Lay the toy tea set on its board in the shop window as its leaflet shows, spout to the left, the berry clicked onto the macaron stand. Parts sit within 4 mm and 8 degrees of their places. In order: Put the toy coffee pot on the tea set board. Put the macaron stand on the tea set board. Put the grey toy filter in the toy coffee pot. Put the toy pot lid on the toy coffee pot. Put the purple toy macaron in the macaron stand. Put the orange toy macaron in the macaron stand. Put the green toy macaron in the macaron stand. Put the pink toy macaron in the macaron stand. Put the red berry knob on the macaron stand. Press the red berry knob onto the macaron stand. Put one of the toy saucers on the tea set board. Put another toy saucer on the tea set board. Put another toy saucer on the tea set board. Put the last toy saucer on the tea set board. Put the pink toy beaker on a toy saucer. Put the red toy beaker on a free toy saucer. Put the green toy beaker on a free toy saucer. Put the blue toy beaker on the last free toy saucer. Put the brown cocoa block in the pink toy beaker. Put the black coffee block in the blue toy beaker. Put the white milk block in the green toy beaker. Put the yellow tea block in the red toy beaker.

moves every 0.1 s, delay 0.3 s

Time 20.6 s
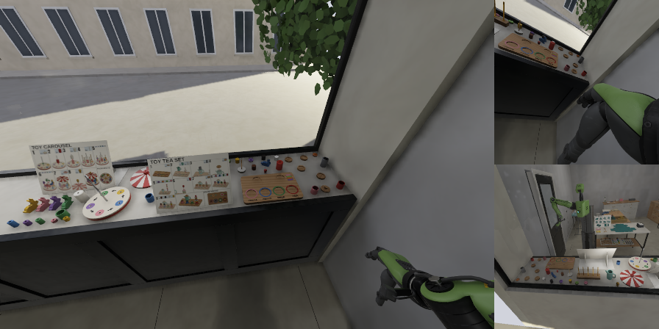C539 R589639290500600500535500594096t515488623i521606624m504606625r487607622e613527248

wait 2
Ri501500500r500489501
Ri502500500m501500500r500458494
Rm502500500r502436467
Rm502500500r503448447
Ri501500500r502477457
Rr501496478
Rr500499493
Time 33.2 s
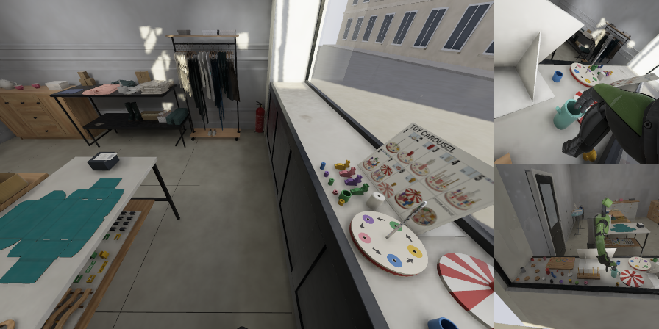C539 R674621230496600501450497587068t515505624i524588625m506588625r490540566e623555207

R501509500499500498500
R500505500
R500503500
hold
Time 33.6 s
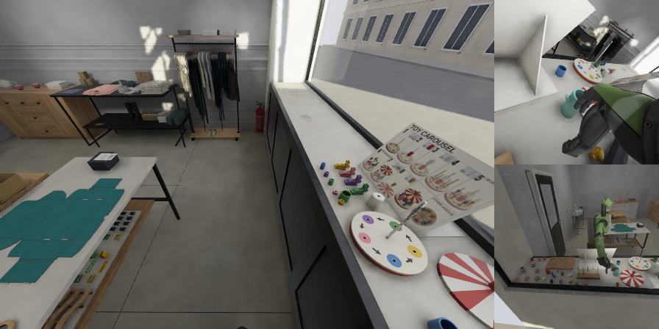C539 R673629230499600500450499587068t515505624i524588625m506588625r490540566e623557205

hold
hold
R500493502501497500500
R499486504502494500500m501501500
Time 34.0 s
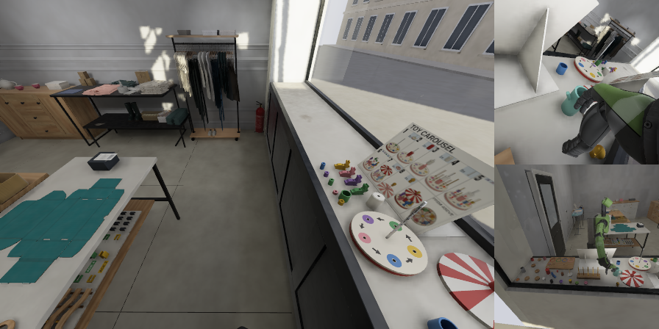C539 R673631230500600500450500587067t515505624i524588625m506588625r490540566e623557205

R496482511502490500500
R491483518502487501500
R486487526502486503500
R481491529501486504500m499500500
R480495528501487504500
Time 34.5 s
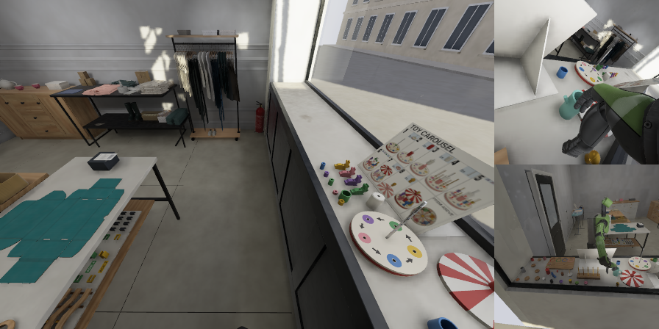C539 R673626232500600502443498582068t515505624i524588625m507588625r490540566e623556207

R482498523500490504500
R486500516500493503500
R490500511500495502500
R494500506
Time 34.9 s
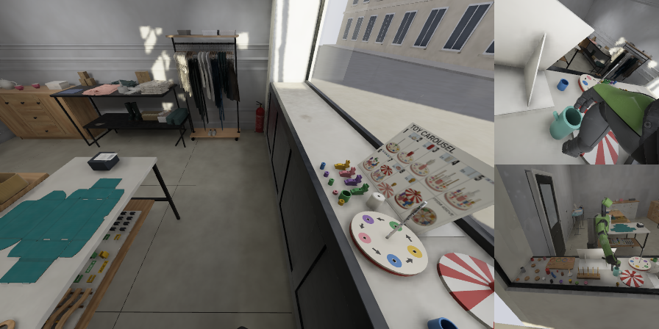C539 R665622244494600503427494568068t515505624i524588625m506589625r490540566e623551215

hold
hold
R499500500
hold
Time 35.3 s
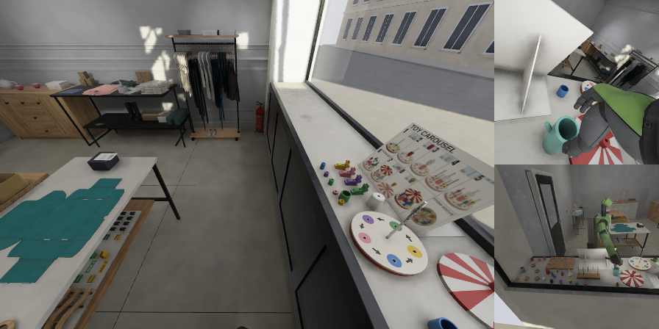C539 R662622248492600503423492564068t515505624i524588625m506589625r490540566e623550217

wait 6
R499505499500499499500
R499511499500499498500
R499516499500499497500
R499517500500500497500
R499514500500500497500
